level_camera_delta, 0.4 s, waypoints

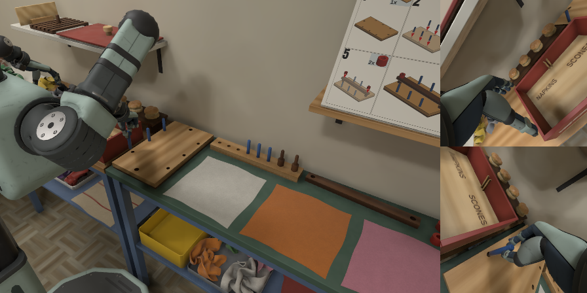R -316 586 893, 0 100 1, 20 -1 98, 3, tips 14 26 105, 14 47 106, 5 38 55, -8 35 49. L -649 486 1055, 0 100 0, -55 0 -84, 81, tips 13 10 103, 18 -89 104, 3 -89 105, -11 -90 102. Base. Camera 694, 1 58 81, 100 -2 0

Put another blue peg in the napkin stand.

R503516503498500499497t501507498i501493498m500500500r500500500 L500500500
